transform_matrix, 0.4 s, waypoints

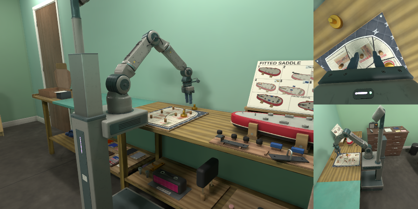R 608 -133 95, 9 -5 -99, -47 -88 0, 42. Base. Camera -701 -966 421, 73 65 -22, 66 -75 -3
matrix: 0.880 -0.467 0.089 0.608 -0.464 -0.884 -0.050 -0.133 0.102 0.003 -0.995 0.095; gripper: 0.042
base: 0.000 0.000 0.000

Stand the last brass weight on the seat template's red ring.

matrix: 0.864 -0.469 0.182 0.744 -0.458 -0.883 -0.100 -0.088 0.208 0.003 -0.978 0.096
